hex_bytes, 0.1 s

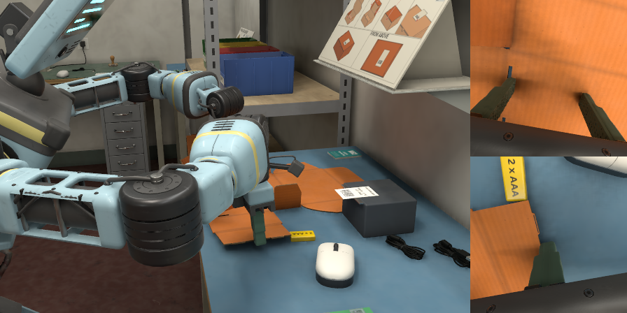R 35 447 816, 10 99 -3, 23 -5 -97, 0. L -13 459 1142, 9 100 2, 22 0 -97, 89. Base. Camera 474, -1 32 95, 100 3 0

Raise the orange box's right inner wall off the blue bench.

8047D1795800800800FFF8008008008008008002FA800800800
